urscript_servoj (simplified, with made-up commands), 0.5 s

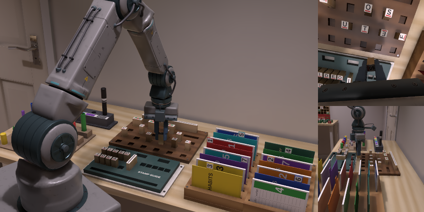R joints -11 38 5 108 -5 34 -21, 536 120 892, 1 0 -100, 63 -77 0, 17. Torso joints 559. Base. Camera -271 -719 1532, 63 66 -41, 73 -69 1
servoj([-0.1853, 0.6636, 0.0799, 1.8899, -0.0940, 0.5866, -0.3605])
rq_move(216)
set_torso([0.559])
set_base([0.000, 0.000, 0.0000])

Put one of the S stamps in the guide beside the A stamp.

servoj([-0.1125, 0.5099, 0.3207, 2.2820, -0.4103, 0.3996, -0.9730])
rq_move(232)
set_base([0.000, 0.000, 0.0001])
